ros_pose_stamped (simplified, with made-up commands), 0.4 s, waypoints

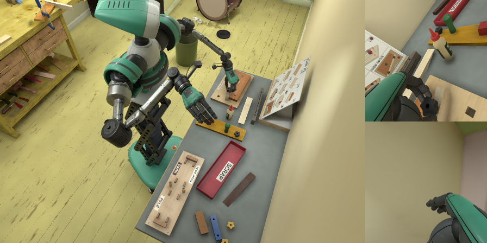R 480 -297 610, 81 -14 -57, 32 -71 63, 96, tips 15 -12 123, 21 106 124, 4 106 125, -13 107 122, -28 104 102. L 408 362 91, -1 1 -100, -82 57 1, 28, tips 16 -25 124, 24 -68 125, 6 -68 125, -10 -42 56, -22 -41 51. Base. Camera 627 -888 1375, -25 54 -81, 91 42 0
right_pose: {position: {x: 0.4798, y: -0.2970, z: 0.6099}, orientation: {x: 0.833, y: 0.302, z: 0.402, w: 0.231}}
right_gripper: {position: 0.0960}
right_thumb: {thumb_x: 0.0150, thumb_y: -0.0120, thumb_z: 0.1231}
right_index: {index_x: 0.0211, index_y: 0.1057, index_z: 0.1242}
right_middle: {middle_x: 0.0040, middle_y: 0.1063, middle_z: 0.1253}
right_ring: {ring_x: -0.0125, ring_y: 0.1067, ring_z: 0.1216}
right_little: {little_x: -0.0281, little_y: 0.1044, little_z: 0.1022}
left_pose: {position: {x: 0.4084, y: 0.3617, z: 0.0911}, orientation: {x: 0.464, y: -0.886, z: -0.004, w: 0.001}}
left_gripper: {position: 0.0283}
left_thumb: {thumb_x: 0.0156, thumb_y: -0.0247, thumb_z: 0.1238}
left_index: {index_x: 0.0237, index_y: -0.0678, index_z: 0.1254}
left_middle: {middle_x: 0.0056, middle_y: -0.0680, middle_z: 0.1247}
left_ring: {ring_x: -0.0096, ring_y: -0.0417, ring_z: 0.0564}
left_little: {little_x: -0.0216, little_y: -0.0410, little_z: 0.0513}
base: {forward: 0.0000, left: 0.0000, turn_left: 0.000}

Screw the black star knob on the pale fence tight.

right_pose: {position: {x: 0.4790, y: -0.2968, z: 0.6105}, orientation: {x: 0.833, y: 0.304, z: 0.402, w: 0.228}}
right_ring: {ring_x: -0.0126, ring_y: 0.1067, ring_z: 0.1216}
left_pose: {position: {x: 0.4089, y: 0.3618, z: 0.0912}, orientation: {x: 0.092, y: -0.996, z: -0.001, w: 0.002}}
left_gripper: {position: 0.0134}
left_thumb: {thumb_x: 0.0160, thumb_y: -0.0342, thumb_z: 0.1216}
left_index: {index_x: 0.0229, index_y: -0.0623, index_z: 0.1237}
left_middle: {middle_x: 0.0058, middle_y: -0.0634, middle_z: 0.1237}
left_ring: {ring_x: -0.0097, ring_y: -0.0420, ring_z: 0.0560}
left_little: {little_x: -0.0213, little_y: -0.0412, little_z: 0.0509}
